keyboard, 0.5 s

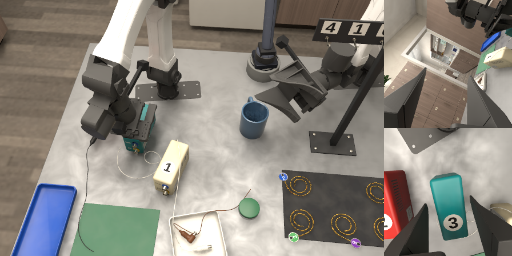R -150 780 575, 11 98 14, 97 -8 -21, 75. L 164 635 550, -81 -19 -56, -28 96 8, 75. Camera 850, -1 82 57, 100 1 0

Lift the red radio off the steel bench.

R> a39 r51 w17 k14 e2 j2
